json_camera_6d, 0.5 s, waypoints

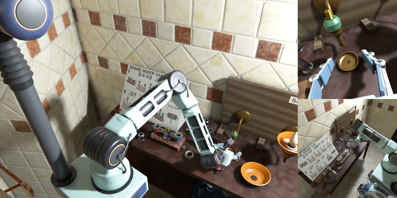R 410 261 1216, 56 4 83, 77 36 -53, 82. Camera 991, -6 -79 -61
{"arm": {"position": [0.410, 0.261, 1.216], "rotation": [0.317, -0.934, -0.166, 0.767, 0.355, -0.534], "gripper": 0.082}}

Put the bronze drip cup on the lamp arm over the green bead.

{"arm": {"position": [0.410, 0.260, 1.217], "rotation": [0.317, -0.934, -0.165, 0.767, 0.355, -0.534], "gripper": 0.049}}
